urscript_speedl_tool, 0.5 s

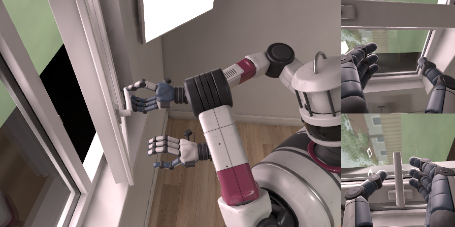R -156 617 691, -100 0 4, 0 100 0, 41, tips 0 -30 145, 23 28 147, 0 28 147, -23 28 147. L -81 748 527, -99 12 -1, 12 99 -5, 76, tips 0 48 145, 23 -46 147, 0 -46 147, -23 -46 147. Camera 1986, -3 72 70, 100 4 0

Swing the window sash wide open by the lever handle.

speedl(in_tool([-0.018, 0.000, 0.064, 0.00, 0.00, 0.02]), a=5) # right
rq_move(207) # right
set_thumb([0.000, 0.013, 0.000]) # right
set_index([0.000, -0.015, 0.000]) # right
set_middle([0.000, -0.015, 0.000]) # right
set_ring([0.000, -0.015, 0.000]) # right
speedl(in_tool([0.000, 0.000, 0.000, 0.00, 0.00, 0.00]), a=5) # left
rq_move(100) # left
set_thumb([0.000, 0.000, 0.000]) # left
set_index([0.000, 0.000, 0.000]) # left
set_middle([0.000, 0.000, 0.000]) # left
set_ring([0.000, 0.000, 0.000]) # left
